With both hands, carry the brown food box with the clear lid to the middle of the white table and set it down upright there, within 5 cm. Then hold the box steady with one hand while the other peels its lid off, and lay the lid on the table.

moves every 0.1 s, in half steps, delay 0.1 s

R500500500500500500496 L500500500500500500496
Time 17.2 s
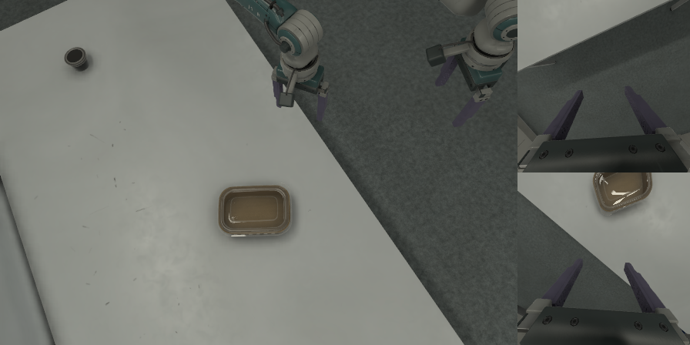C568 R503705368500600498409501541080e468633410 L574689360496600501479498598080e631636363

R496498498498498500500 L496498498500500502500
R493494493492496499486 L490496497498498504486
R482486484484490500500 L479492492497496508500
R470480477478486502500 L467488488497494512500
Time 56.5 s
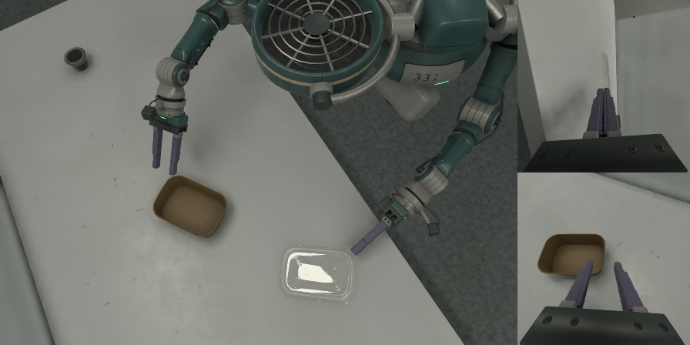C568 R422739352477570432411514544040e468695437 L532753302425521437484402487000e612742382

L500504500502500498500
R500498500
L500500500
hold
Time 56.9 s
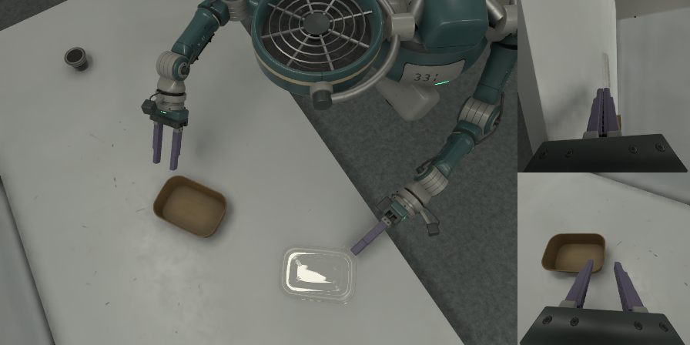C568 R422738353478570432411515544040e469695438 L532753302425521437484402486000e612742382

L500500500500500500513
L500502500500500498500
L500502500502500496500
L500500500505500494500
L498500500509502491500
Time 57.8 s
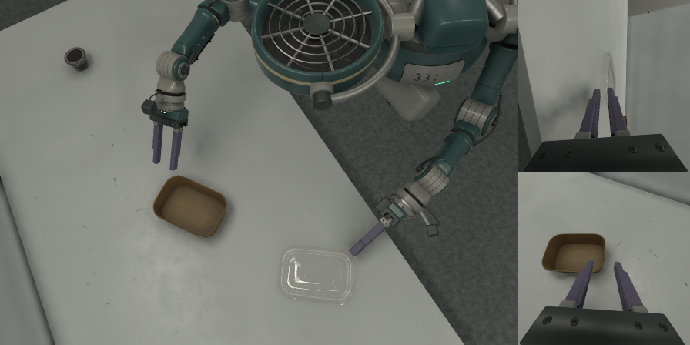C568 R422738353478570432411515544040e469695438 L531754301429538441471407476013e608740380

L502512502521500476500e493468467
L504510502521500474500e500462460
L510506505521500474500e500458460
L515502512521500476500e504462466
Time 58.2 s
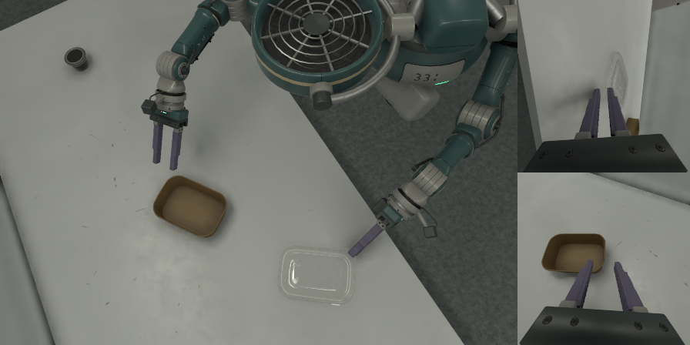C568 R422738353478570432411515544040e469695438 L532756302437558448455418463013e607732373

L522496518516500480500e513472473
L528484523511500487500e528482479
L531468525e542490482
L531456525500500500522e543498489
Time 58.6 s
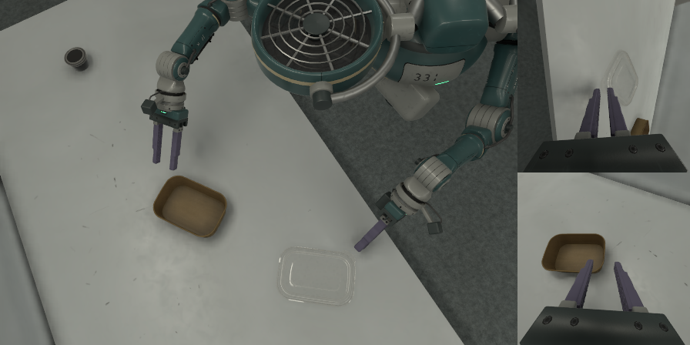C568 R422738353478570432411515544040e469694438 L537753306444568453448427456013e612728368

L528448523495500506500
L518454518493502507500
L509476509
hold
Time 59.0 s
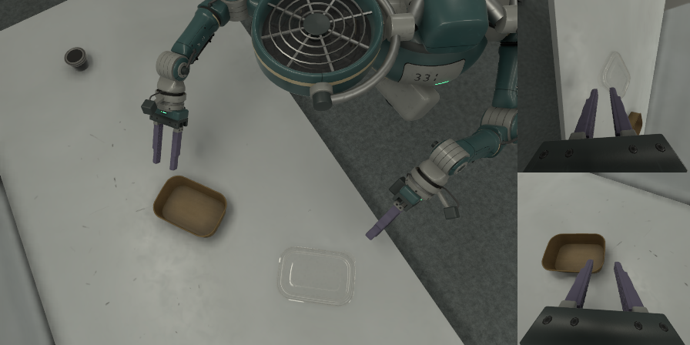C568 R422738353478570432411515544040e469695438 L542744310441564451450424459031e618729368

hold
hold
hold
hold
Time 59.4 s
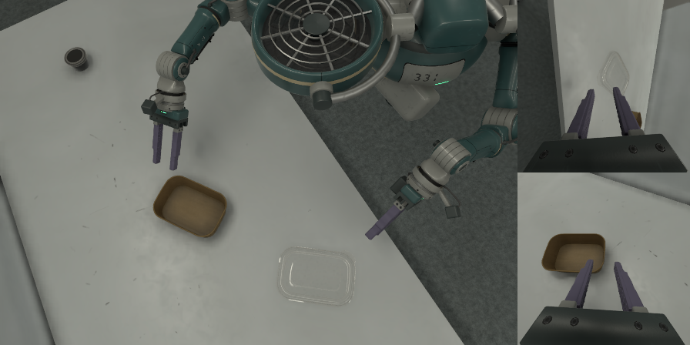C568 R422738353478570432411515544040e469695438 L542744310441564451450423459035e618729368

hold
hold
hold
hold
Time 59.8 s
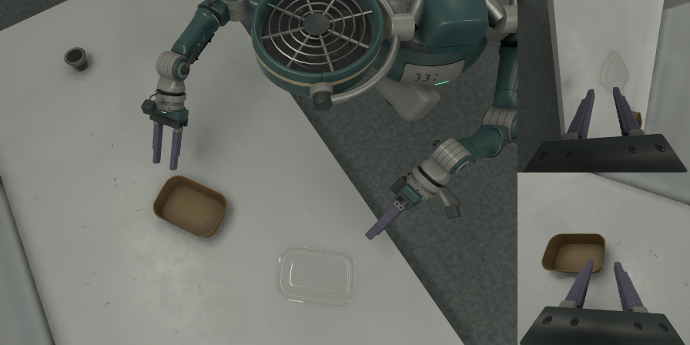C568 R422738353478570432411515544040e469695438 L542744310441564451450423459035e618729368

done
